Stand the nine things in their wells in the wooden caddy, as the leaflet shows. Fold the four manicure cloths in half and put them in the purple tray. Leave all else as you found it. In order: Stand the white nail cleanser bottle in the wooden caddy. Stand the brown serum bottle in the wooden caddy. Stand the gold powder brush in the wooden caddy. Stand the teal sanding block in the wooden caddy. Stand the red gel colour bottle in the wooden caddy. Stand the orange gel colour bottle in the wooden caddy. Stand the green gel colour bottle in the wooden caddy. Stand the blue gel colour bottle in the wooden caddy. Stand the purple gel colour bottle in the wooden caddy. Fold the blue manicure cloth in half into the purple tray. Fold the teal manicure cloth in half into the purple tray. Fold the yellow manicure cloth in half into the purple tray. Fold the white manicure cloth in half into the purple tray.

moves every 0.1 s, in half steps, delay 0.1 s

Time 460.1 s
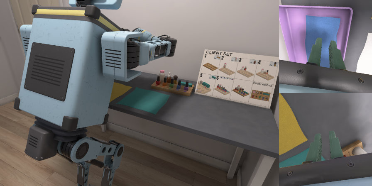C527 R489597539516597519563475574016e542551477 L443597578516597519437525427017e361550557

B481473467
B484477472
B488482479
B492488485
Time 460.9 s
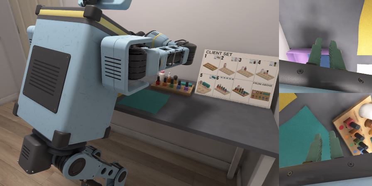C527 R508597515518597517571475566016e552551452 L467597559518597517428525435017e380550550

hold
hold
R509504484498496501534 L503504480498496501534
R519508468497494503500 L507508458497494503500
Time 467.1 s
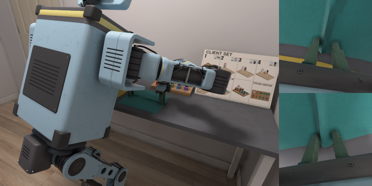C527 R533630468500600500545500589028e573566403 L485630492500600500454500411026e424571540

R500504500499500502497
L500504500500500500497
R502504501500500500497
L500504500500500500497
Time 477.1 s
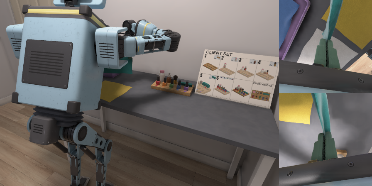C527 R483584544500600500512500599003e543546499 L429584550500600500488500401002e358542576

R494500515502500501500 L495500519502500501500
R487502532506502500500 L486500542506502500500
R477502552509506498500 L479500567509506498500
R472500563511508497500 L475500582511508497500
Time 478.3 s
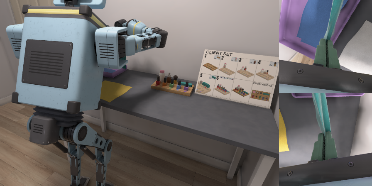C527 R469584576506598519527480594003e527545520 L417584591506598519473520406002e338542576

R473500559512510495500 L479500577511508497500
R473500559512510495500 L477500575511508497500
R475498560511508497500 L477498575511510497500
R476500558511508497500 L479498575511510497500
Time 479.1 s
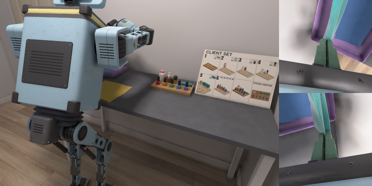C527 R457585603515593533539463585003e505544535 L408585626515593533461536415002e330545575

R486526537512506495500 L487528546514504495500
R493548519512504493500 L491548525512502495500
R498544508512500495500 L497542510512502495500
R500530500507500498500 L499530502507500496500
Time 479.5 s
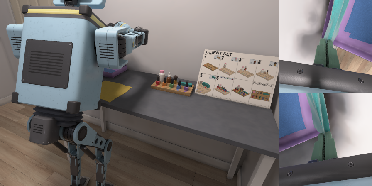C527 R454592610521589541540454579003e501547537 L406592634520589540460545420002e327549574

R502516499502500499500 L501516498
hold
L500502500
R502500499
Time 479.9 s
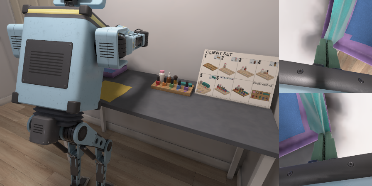C527 R454595610521588543539452579003e501549537 L406595634522588542461547421002e326551574

L500500500502500501500
hold
hold
hold
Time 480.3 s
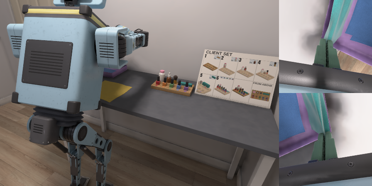C527 R454595610521588543539452579003e501549537 L406595634522588543460548422002e326551574

hold
hold
hold
hold
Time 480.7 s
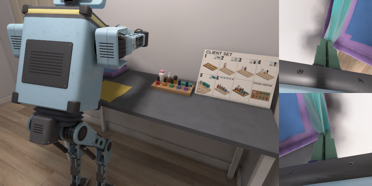C527 R454595610521588543539452579003e501549537 L406595634522588543460548422002e326551574

hold
hold
hold
R501502498 L498502499
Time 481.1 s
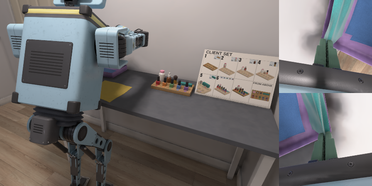C527 R454595610521588543539452579003e501549537 L406595634522588543461548422002e326551574

R498506493 L495506495
R495514488 L492514490
R491522481 L490522483
R488528474 L486528475
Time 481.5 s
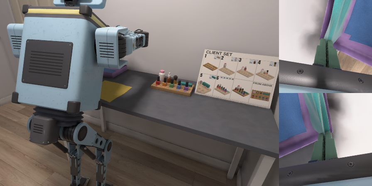C527 R453596609521588543539452579003e502550537 L405596633522588543461548422002e325551573

R489530472 L485530473
R487530472 L485532473
R487530473 L485532473
R487530473e500510500 L485532473
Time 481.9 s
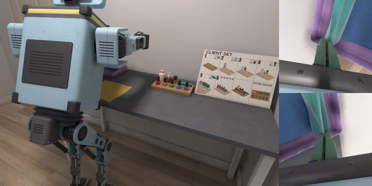C527 R450604602521588543539452579003e503554536 L402603627522588543461548422002e319555571

R487530472 L485532473
R487530472 L485532473e480506490
R487530472 L486530475
R487530473 L484530475
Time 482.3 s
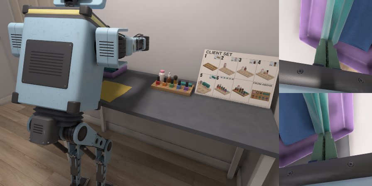C527 R447610596521588543539452578003e503557535 L399610621522588543461548422002e314557569

R487532472 L485532473
R487530473 L485532473
R487532472 L485532473
R487532472 L485532473
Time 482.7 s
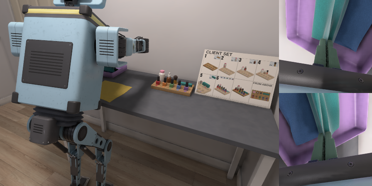C527 R444617590521588543539452579003e502561535 L396617615522588543461548422002e311561567

R487530472 L485532473
R487530473 L484530475
R489524478 L487524480
R492518483 L490518485
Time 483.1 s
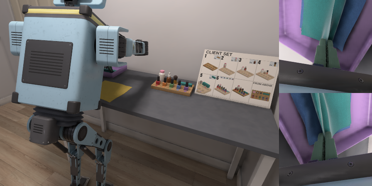C527 R441623585521588543539452579003e501565534 L393623609522588543461548422002e307563564

L494510492
hold
hold
R502500501500502500515 L499500502500500500516
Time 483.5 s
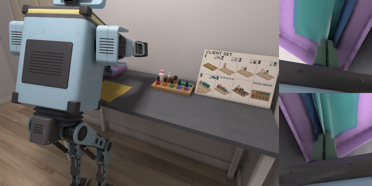C527 R440625583521588543539452579003e501566534 L392625608522588543461548422002e307564564

R503498503 L501498504
R503496505500500500500 L503498505
R500496506 L503496505
R501496504 L501494502
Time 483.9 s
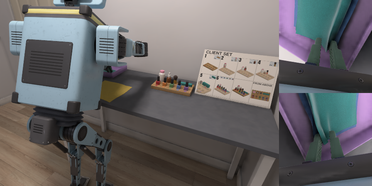C527 R441625584522588543540452578018e501566534 L392625608522588543461548422018e307564564

R498492499 L501492498
R497488495 L499490496
R495484495 L496486493
R496482493 L494482490
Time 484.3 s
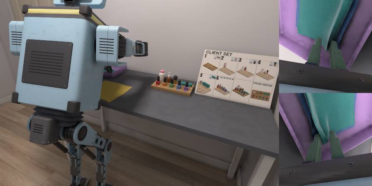C527 R441623584522588543540452578018e501565534 L392623608522588543461548422018e307563564

R495478488e501484504 L496478491
R495476488e501480504 L496474491
R496472491 L494470490499500502500
R500466492493500502500 L493466494493500504500
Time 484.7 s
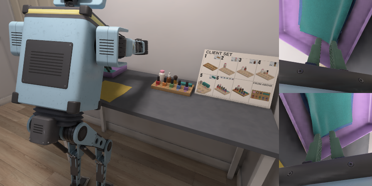C527 R440618582522588543539452578018e501562535 L391618606522588543461548422018e305561563

R504462493488500505500 L492464498486500506500
R506456493483500508500 L491456502483500508500e508466510
R507450491481500509500 L489450501483500510500
R509448490480500511500 L487448501481500509500
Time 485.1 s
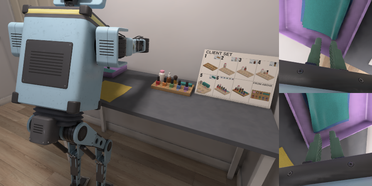C527 R440610580518592536541460582018e503558535 L389610605518592535459540418018e305556564

R509448490481500509500 L487448501481500509500
R507456491483500508500 L490456499483500508500
R504468495488500507500 L494466500486500506500
R502482499493500502500 L496482501
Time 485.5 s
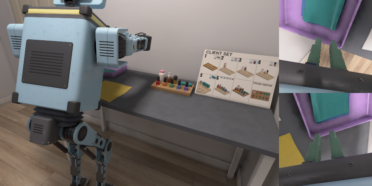C527 R442598577510597522543476587018e506553534 L387598605511597521456524413018e309549567

R502494501
hold
hold
B499500499
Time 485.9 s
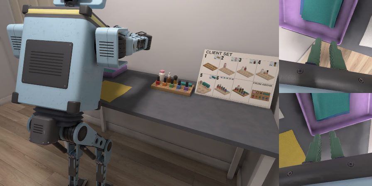C527 R442597577510597520544478587018e506553534 L386597605510598519456522413018e309549567

B491500493
B476500481
B461500469
B451500461
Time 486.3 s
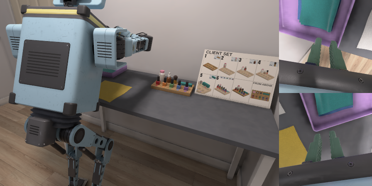C527 R446597567511598519548478585018e507553520 L392597598511598518452522415018e312549563

B448501460
B453501463
B464500472
B480500484
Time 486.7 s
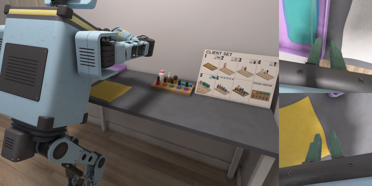C527 R450596543513597518556477579018e507553495 L400596579513597518443522421018e317549555

hold
hold
hold
hold
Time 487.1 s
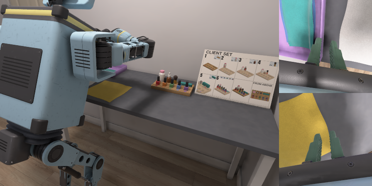C527 R451597541513597518558478579018e507553487 L401597578513598517442522422018e318549553

hold
hold
hold
hold
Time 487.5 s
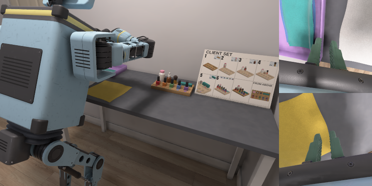C527 R451597540513597518558478579018e507553487 L401597577513598518442522422018e318549553

hold
R510504480498498501528 L506504479498498501528
R521510460495496503500 L512510456495496503500
R533514441493496504500 L521514433493496504500
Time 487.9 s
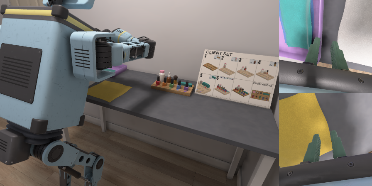C527 R452597537513598517557479579030e508553486 L402597574512598516443521421031e318549553

R539518426490494506500 L524518420492494506500
R541520418490494508500 L526520414490494508500
R541518418490494508500 L526520412490494508500
R541518418490494508500 L526520412490494508500e543506510
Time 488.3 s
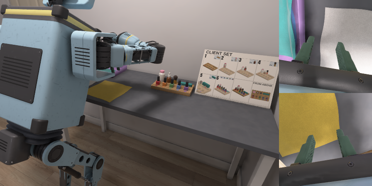C527 R461601521507599511554487583046e519557475 L407601557507599511445513417046e324551554

R541520420490494508500 L524520411490494506500e550506508
R541520420488494505500 L524518411490492506500e552510506
R538518421488494505500 L523518415488494505500
R532514438490494506500 L521514433490496506500
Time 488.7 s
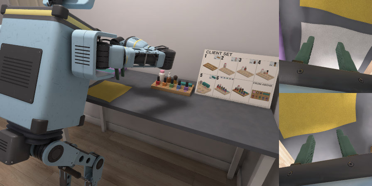C527 R471606501502600503550497586046e532560455 L413606535502600503450503414046e338554556

R522510458 L515510454495496505500
R510504478498498501500 L506506477
L500502494498500499500
hold
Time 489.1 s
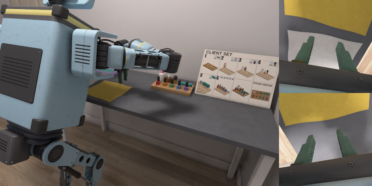C527 R474607496500600501549500587046e535561449 L415607529500600501451500413046e343555557

hold
hold
hold
R497512503 L505512497
R494524507 L510524494
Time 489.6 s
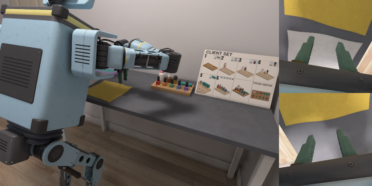C527 R474608496500600500549500587046e535561449 L415608529500600500451500413046e343556556

R489536509 L517536492
R486544513500502500500e489518516 L519544491
R486548513 L519548491500502500500
R488548513 L519548491
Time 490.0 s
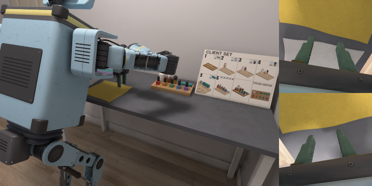C527 R471617498500600500549500587046e533565452 L419617527500600500451500413046e347561556

R489548511 L519550491
R492546508 L514548494
R495538505 L507538496
R498526501 L501528498
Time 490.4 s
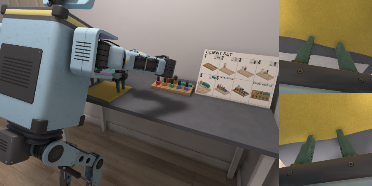C527 R469627500500600500549500587046e531571453 L422627525500600500450500413046e350567554

R500516500 L500516500
R500508500 L500508500
R500506500 L500506500e502494501
Le502494501
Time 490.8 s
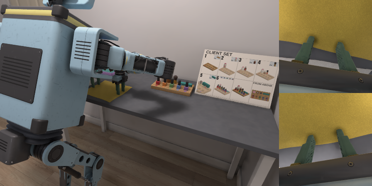C527 R469630500500600500549500587046e530572453 L422630525500600500450500413046e350568554

R500504500 L500502500
L500502500
R500502500 L500502500
hold
L500502500
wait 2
R500502500500500500497 L500502500500500500497
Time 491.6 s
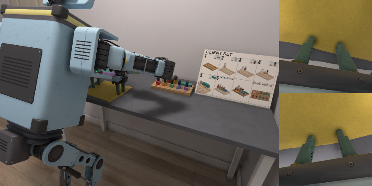C527 R469630500500600500549500587046e530572453 L422630525500600500450500413046e350568554

hold
R501502498500500500497 L500502500500500500497
hold
R500502500499500502497 L500502500500500500497
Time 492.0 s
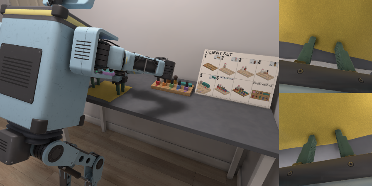C527 R469630500500600500549499587040e530572453 L422630525500600500451500413041e350568554

hold
R500502500500500500497 L500502500500500500497
hold
R500502500500500500497 L500502500500500500497
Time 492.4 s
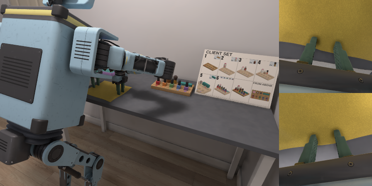C527 R469630500500600500549500587035e530572453 L422630525500600500451500413036e350568554

hold
R500502500500500500497 L500502500500500500497
hold
R500502500498500499497 L500502500500500500497
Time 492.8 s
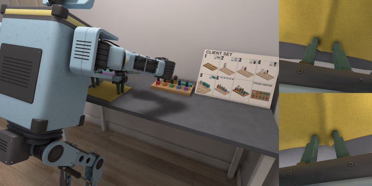C527 R469630500500600501549500587030e530572453 L422630525500600500451500413031e350568554

hold
R500502500500500500497 L500502500500500500497
hold
R501502498500500500497 L500502500500500500497
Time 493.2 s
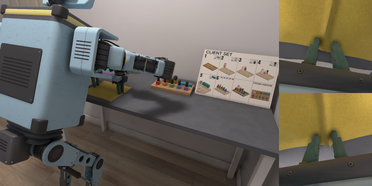C527 R469630500500600500549500587025e530572453 L422630525500600500451500413026e350568554

hold
R500502500500500500497 L500502500500500500497
hold
R500502500500500500497 L500502500500500500497
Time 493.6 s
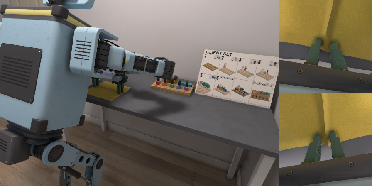C527 R469630500500600500549500587020e530572453 L422630526500600500451500413021e350568554

hold
R501502498500500500497 L498502499500500500497
hold
R500502500500500500497 L498504499499500502497
